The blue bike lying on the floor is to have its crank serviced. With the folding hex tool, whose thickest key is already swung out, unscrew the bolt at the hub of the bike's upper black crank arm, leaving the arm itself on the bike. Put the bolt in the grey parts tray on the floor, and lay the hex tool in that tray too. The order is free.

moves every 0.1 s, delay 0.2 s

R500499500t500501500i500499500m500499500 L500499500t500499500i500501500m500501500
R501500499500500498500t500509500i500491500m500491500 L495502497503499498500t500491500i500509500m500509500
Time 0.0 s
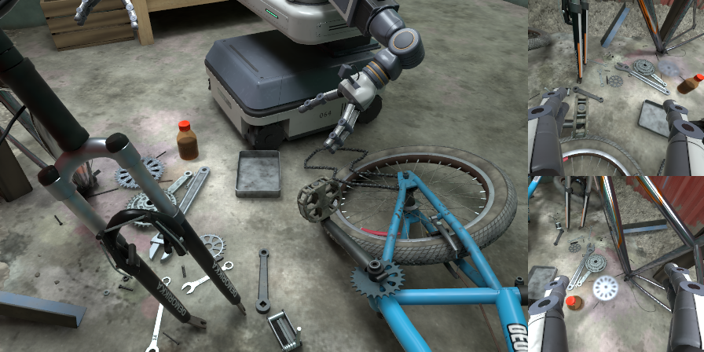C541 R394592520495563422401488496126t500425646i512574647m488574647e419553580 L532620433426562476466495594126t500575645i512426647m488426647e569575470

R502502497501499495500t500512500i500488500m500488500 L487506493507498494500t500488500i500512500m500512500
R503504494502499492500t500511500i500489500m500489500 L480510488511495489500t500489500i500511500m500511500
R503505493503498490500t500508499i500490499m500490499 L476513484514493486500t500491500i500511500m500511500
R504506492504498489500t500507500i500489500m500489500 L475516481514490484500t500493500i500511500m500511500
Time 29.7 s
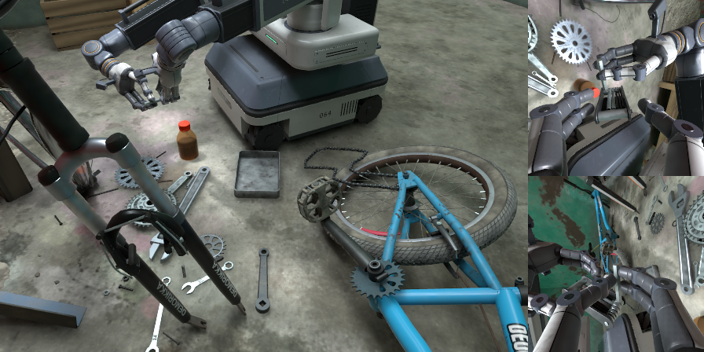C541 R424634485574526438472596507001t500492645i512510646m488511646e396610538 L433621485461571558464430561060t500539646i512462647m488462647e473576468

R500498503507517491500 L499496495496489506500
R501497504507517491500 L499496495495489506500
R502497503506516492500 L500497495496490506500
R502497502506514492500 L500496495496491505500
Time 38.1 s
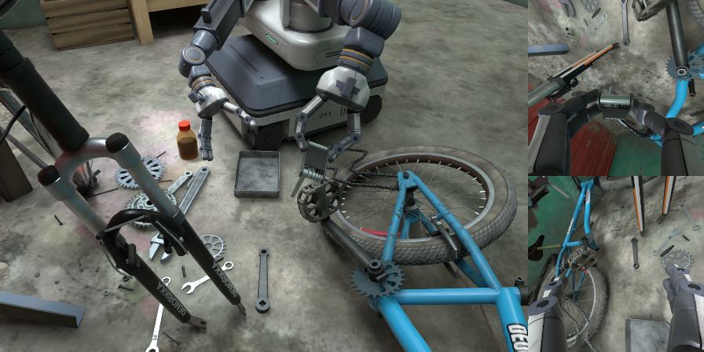C541 R483641446544551426419557491126t500425645i512575646m488574647e462603515 L530605390463580452593529477036t500526645i512472646m488473646e548559445

R538501482493490512500 L547521490492515482500
R539502482493490513500 L545526491493514483500
R541502482493490512500 L541530491494512485500
R543503481493491511500 L533534492496509488500
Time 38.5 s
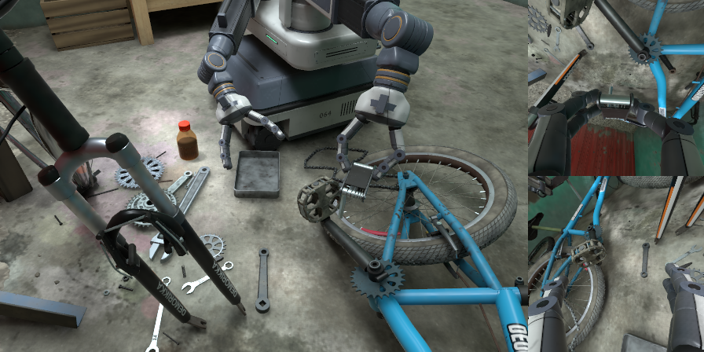C541 R499641438545552427412541475126t500425645i512575646m488574647e474603508 L550614385473581448589500454036t500526645i512472646m488472646e560564442

R542505481493492511500 L524535493497506492500
R539507483494493509500 L515531495498503495500
R533507485496494506500 L509524497
R525507488497496504500 L504513499500500499500
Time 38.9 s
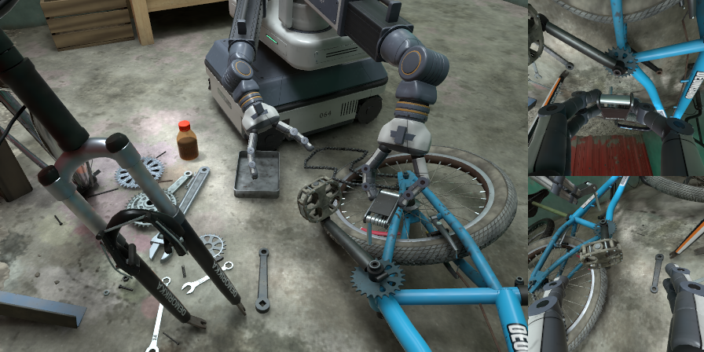C541 R516644430545552428411523460126t500425645i512575646m488574647e488605500 L563629381479582447582485445036t500526645i512472646m488472646e569575439

R518507490
R510504495 L499498500
R504501498
hold
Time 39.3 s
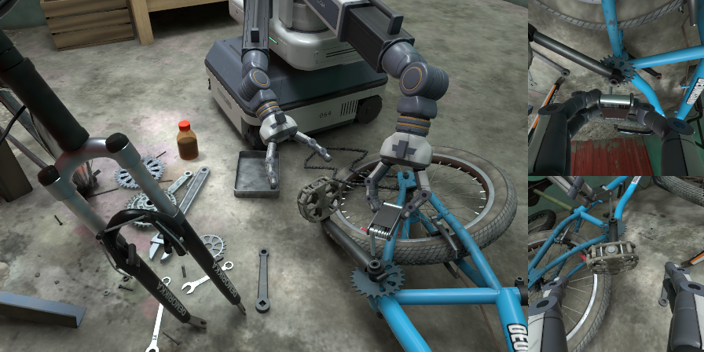C541 R526647426546552428412517455126t500425645i512575646m488574647e497608494 L564634381480582447581484444036t500526645i512472646m488472646e570581438

hold
hold
Lt500468486i500528490m500529489
hold
hold
R499498500
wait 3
